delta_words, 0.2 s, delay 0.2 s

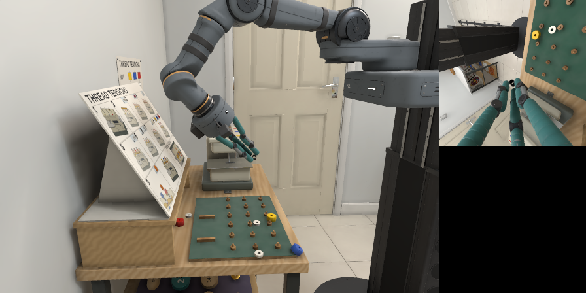R 85 241 790, 62 72 31, -37 62 -69, 15. Base. Camera 413, -1 26 96, 100 2 0

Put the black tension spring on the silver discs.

R left 28 up 51 away 75 tipnear 19 ccw 27 tipright 9 close 6
